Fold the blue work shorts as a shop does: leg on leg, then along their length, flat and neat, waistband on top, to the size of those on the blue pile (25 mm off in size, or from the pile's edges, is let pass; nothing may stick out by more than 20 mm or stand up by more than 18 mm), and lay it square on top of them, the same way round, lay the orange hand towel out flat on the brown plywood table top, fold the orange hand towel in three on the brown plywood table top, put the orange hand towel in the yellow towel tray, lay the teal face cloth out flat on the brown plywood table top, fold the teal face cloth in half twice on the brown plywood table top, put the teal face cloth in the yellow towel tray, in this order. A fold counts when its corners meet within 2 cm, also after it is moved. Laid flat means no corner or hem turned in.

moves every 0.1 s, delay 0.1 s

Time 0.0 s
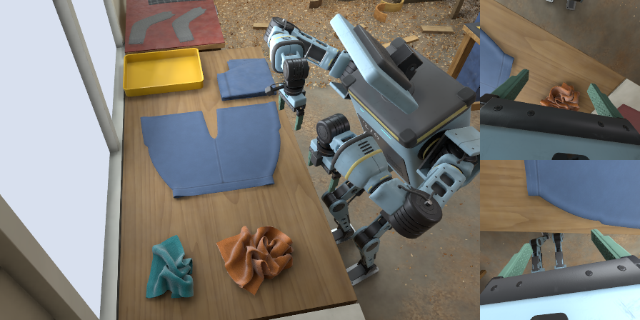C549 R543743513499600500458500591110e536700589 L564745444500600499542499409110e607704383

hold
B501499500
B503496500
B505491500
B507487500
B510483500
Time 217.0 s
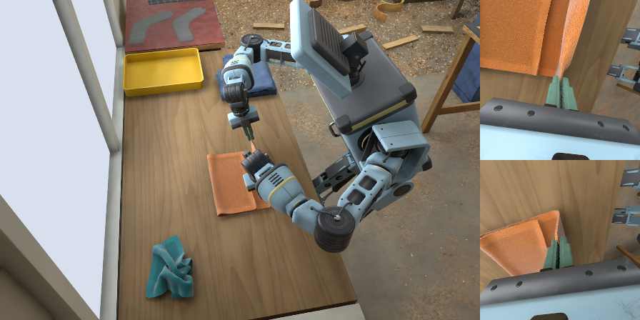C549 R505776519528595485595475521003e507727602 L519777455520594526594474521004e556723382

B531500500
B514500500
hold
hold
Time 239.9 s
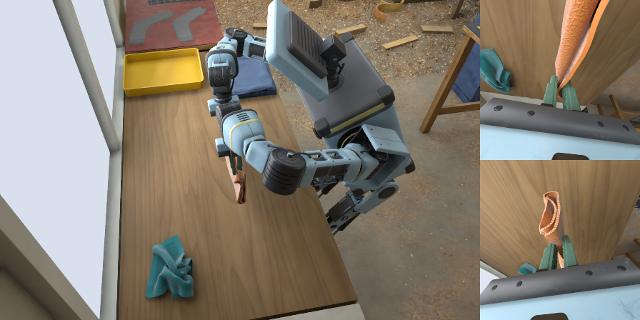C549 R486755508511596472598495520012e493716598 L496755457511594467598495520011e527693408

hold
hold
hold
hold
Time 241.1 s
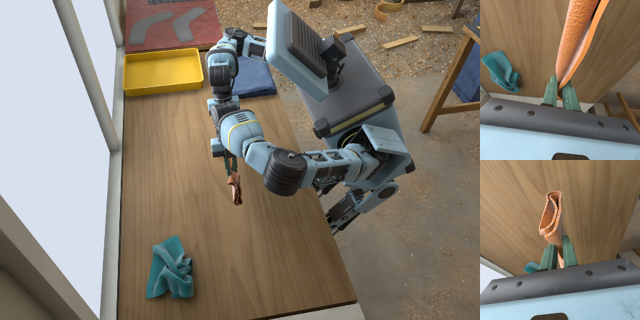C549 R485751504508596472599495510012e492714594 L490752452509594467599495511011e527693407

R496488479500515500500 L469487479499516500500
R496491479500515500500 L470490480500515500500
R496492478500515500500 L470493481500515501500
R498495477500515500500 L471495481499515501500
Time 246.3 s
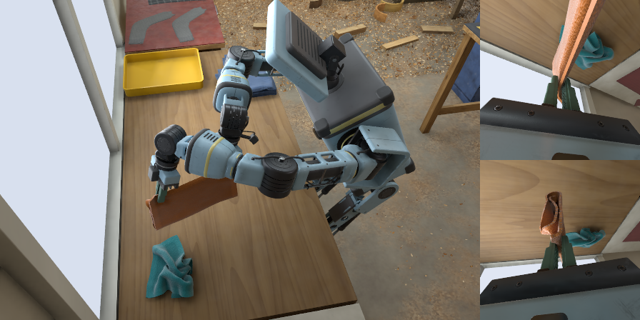C549 R481744447478595477549490413009e497699536 L437744421475593474549489414009e523700410

hold
L499500501
R502500500 L500500502501501500500
R502500500501499498500 L500501502
R502501500
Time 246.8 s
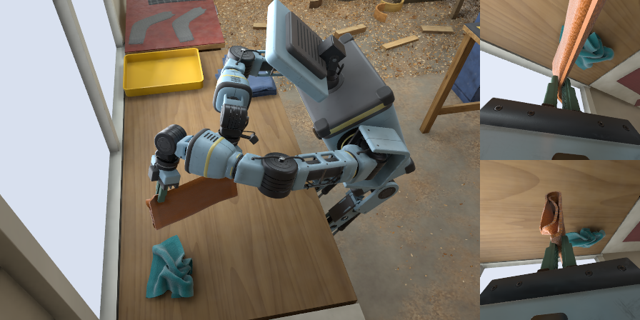C549 R481743447478595477549490413009e497699536 L437744422475593474549489413009e523700410

L500501502
hold
R501500501
hold
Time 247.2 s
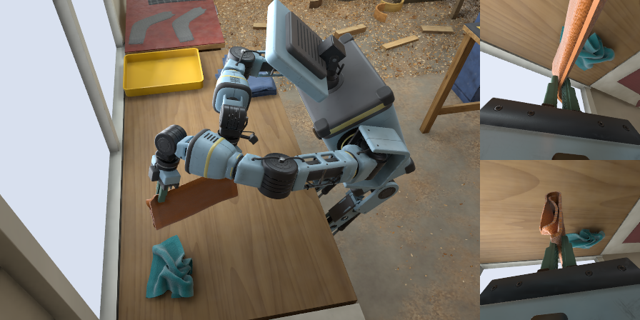C549 R481744447480595477549490414009e497699536 L437744422475593475549490413009e523700410

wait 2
B500499500
B501496499
B501493498
B502489497
B502487496
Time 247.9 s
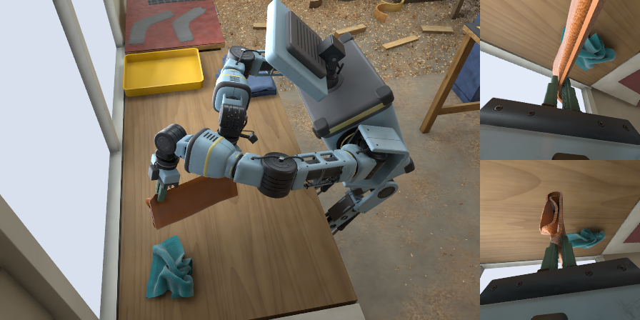C549 R480744448480595477549490413009e497699537 L436744424475593475548490413009e522700412

B503484496
B503481495
B504479494
B504477493
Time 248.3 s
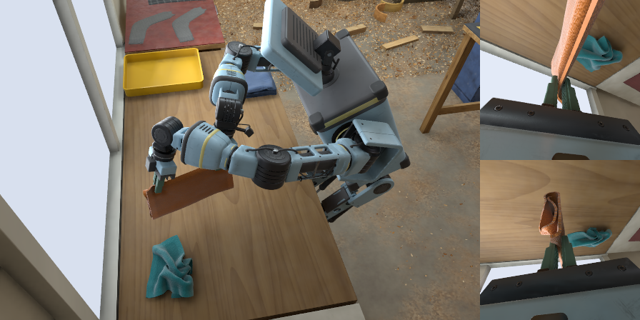C549 R477744456479595478548490413009e495699545 L433744432475593475547490413009e518700419

B505474493
B505472493
B505470492
B505468491
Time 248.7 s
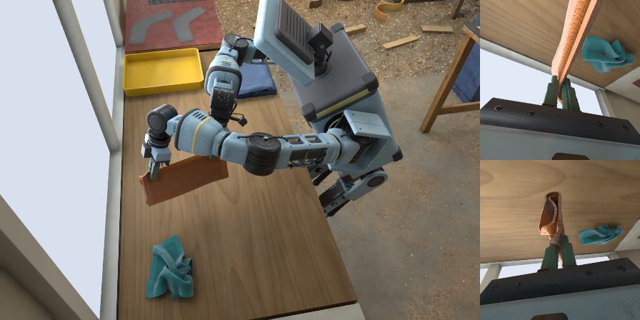C549 R472744470479595478546490412009e491699558 L427744446474593476546490412009e512700432

B506467491
B506465490
B506464490
B506463490
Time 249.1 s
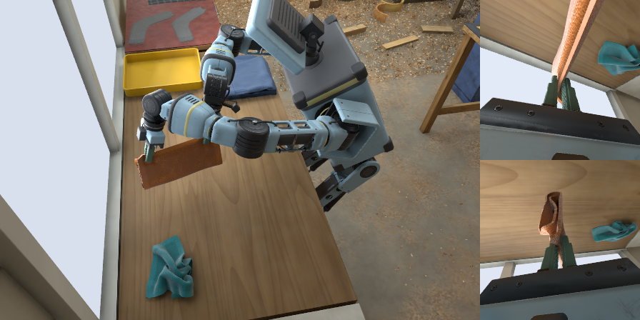C549 R466744487478595479544490411009e488699575 L420744465473593476543490410009e505700448

B507462490
B507461489
B507461489
B507461489
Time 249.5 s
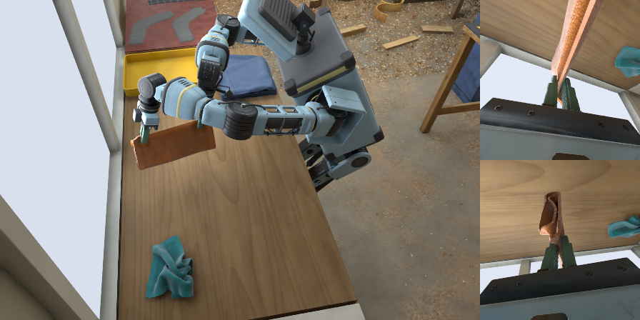C549 R459744507478595479541490409009e484699594 L413744487473593477540490409009e497700467

B507460489
B506461489
B506461490
B507462490
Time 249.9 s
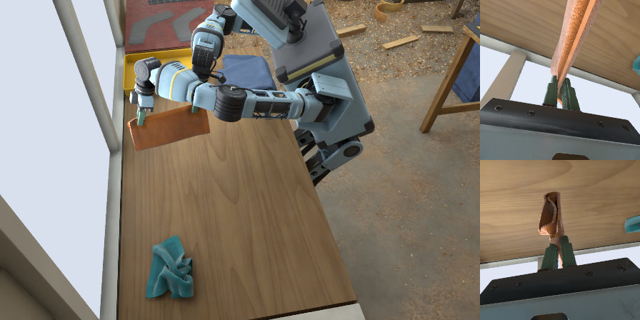C549 R453744528477595480538490408009e481699614 L406744510472593478537490408009e489700487

B507463490
B506464490
B506465490
B506467491
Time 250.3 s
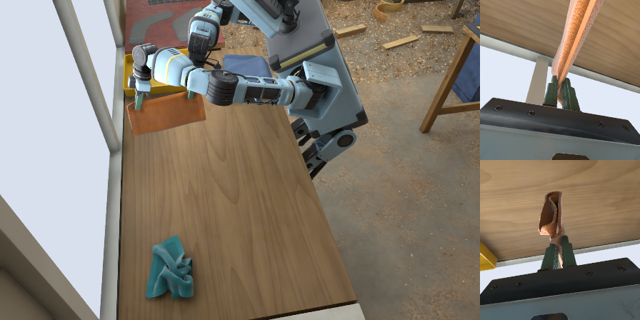C549 R447744548476595481535490407009e478699634 L400744531471593479534489407009e483700506

B505469491
L500500500 B505470492
B505472492
B505475493
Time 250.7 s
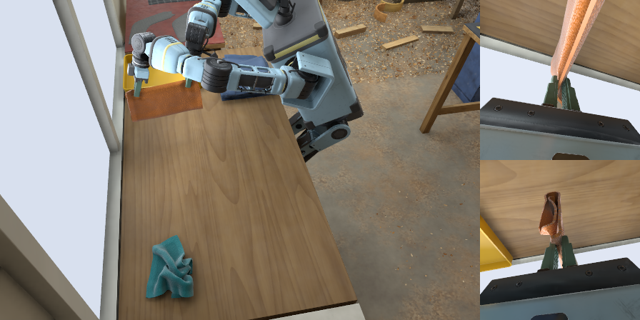C549 R443744566476595481532490406009e476699650 L396744550471593480532490406009e478700522

B504477494
B503479495
B503482495
B503485495
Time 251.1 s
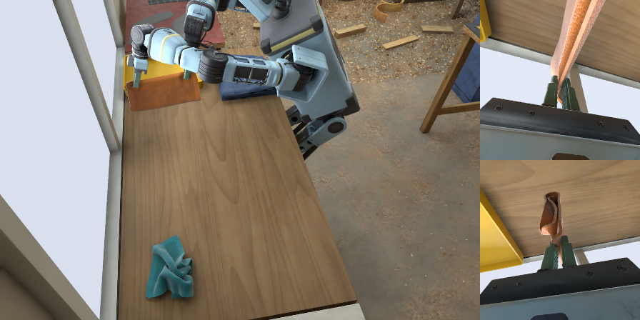C549 R441744579476595482530490405009e475699662 L393744563470593480530490405009e474700534

B502488496
B502491498
B501494499
B501496499
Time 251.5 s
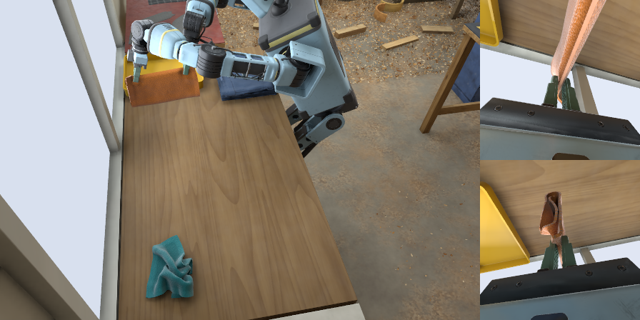C549 R440744586475595482529490405009e475699669 L391744571470593481529489405009e472700541

hold
hold
B500499500
B500497499
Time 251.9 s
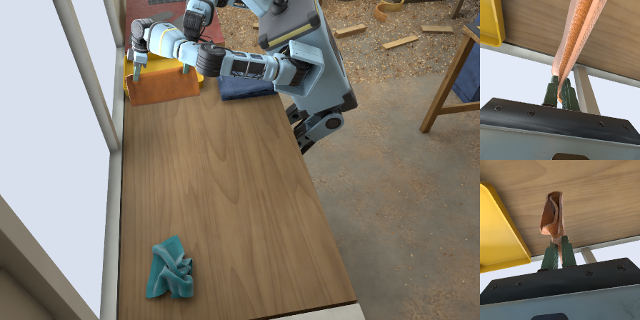C549 R439744587475595482529490405009e475699670 L391744572470593481529490405009e472700542

B500496499
B501496499
B501495499
B501494498
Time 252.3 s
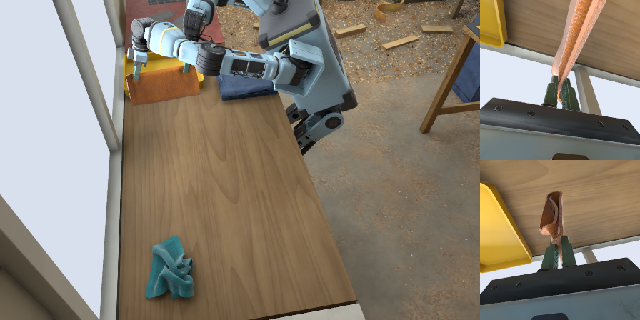C549 R439743589475595482529490405009e475699672 L391744574470593481528490405009e472700544

B501493498
B502492498
B502492498
B501492497
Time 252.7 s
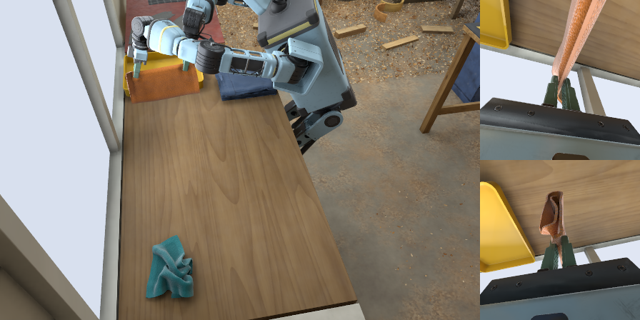C549 R439743592475595482528490405009e475699675 L390744578470593481528490405009e471700547

B501491497
B502490498
B502490498
B502490497
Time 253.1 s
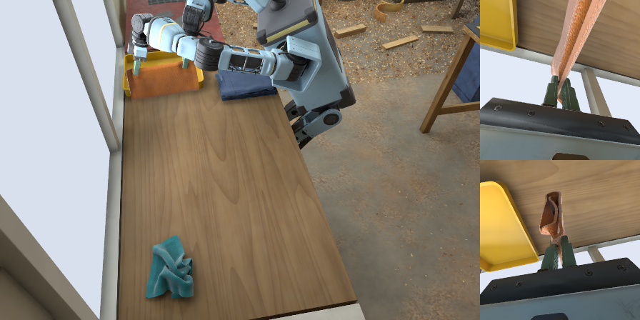C549 R438743597475595482528490404009e474699680 L389744583470593481527490404009e470700552

B502490497
B502489497
B502489497
B502489497
